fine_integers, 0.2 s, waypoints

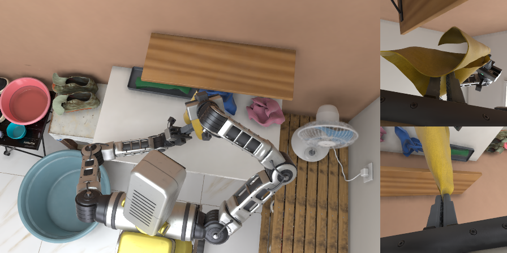R 443 -100 1280, 61 29 -74, -43 90 0, 3. L 425 -90 1055, 28 -69 67, -25 62 74, 12. Base. Camera -19 -168 2320, 32 7 -94, 16 -99 -2
44341,-10036,128021,-5339,23569,1998,261,42460,-9014,105468,8279,1599,3649,1173,0,0,0

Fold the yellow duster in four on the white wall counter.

44336,-10031,128028,-5347,23565,1999,421,42420,-8924,105674,8279,1605,3655,459,-1,-3,1
